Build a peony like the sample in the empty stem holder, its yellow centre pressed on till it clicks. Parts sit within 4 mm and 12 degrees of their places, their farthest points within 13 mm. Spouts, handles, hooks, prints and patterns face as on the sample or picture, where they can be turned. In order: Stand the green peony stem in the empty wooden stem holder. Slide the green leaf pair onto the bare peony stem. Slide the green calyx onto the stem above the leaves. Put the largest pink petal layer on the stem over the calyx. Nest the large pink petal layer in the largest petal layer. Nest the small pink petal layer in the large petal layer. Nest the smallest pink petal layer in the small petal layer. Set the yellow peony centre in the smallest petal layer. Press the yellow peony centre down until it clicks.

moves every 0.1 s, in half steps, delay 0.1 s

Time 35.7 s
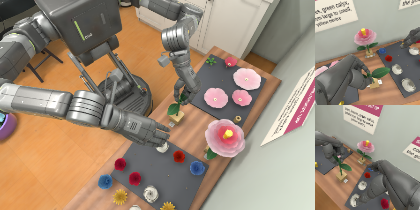C563 R488631299515594531590500457096t515488623i521606624m504606625r487607622l472604602e382590311 L514642326470592475416487553003t515466624i516441626m506455562r490458556l478458551e529628421

hold
L499500502
L499504502
L499508502
L497510503499500497500
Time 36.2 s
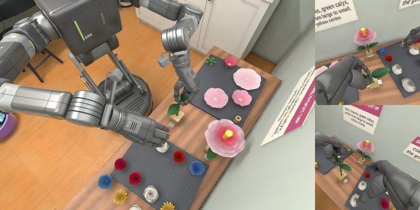C563 R488631299515594531590500457096t515488623i521606624m504606625r487607622l472604602e382590311 L514643326470592475416487553003t515466624i516441626m506455562r490458556l478458551e529628421

L497510503497500492500e503502508
L494510504493500489500
L495508507492500486500
L493510506490500486500
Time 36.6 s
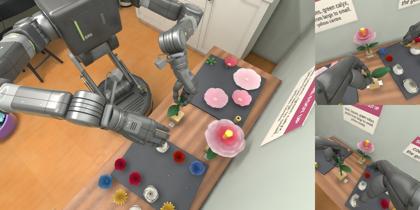C563 R488631299515594531590500457096t515488623i521606624m504606625r487607622l472604602e382590311 L514645326474593473416493554003t515466624i516441626m506455562r490458556l478458551e529629423

L496510505t501494499i501507498r500499500
L497510503496500494500t501497499i501504498m500500502r500499501l500500501
L499510504m500501503r500500502l501501502
L499510504i500503499m500501504r500501503l501501503
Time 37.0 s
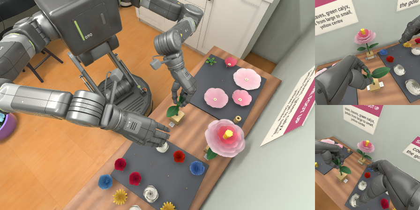C563 R488631299515594531590500457096t515488623i521606624m504606625r487607622l472604602e382590311 L513648326480593469416500554004t516467624i516441625m506455563r490457557l478458552e530631424

L499510502
L499510502
L499512502
L499512502
